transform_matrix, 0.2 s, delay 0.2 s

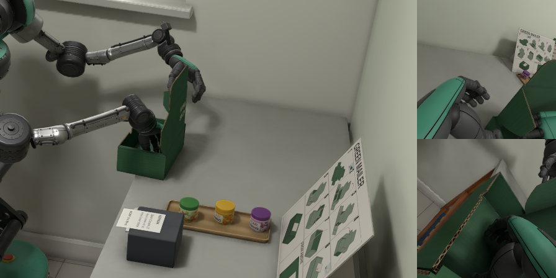R 590 -42 22, 26 -2 -96, 7 100 0, 69, tips 15 4 124, 21 89 126, 4 89 125, -13 90 122, -28 91 109. L 629 153 151, -3 -83 -56, -100 3 1, 56, tips 15 -11 124, 21 -82 125, 4 -83 125, -13 -83 122, -28 -84 109. Base. Camera 841 -1756 975, -6 89 -45, 99 12 11
right matrix: -0.962 0.074 0.262 0.590 0.072 0.997 -0.021 -0.042 -0.263 -0.001 -0.965 0.022; gripper: 0.069; thumb: 0.015 0.004 0.124; index: 0.021 0.089 0.126; middle: 0.004 0.089 0.125; ring: -0.013 0.090 0.122; little: -0.028 0.091 0.109
left matrix: -0.005 -1.000 -0.030 0.629 -0.562 0.028 -0.827 0.153 0.827 0.012 -0.562 0.151; gripper: 0.056; thumb: 0.015 -0.011 0.124; index: 0.021 -0.082 0.125; middle: 0.004 -0.083 0.125; ring: -0.013 -0.083 0.122; little: -0.028 -0.084 0.109
base: 0.000 0.000 0.000

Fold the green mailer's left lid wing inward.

right matrix: -0.923 0.110 0.370 0.609 0.103 0.994 -0.039 -0.049 -0.372 0.002 -0.928 0.019; thumb: 0.015 0.005 0.124; little: -0.028 0.092 0.109
left matrix: -0.006 -1.000 -0.030 0.629 -0.562 0.028 -0.827 0.152 0.827 0.012 -0.562 0.151; index: 0.021 -0.083 0.126; middle: 0.004 -0.082 0.125; little: -0.028 -0.085 0.109
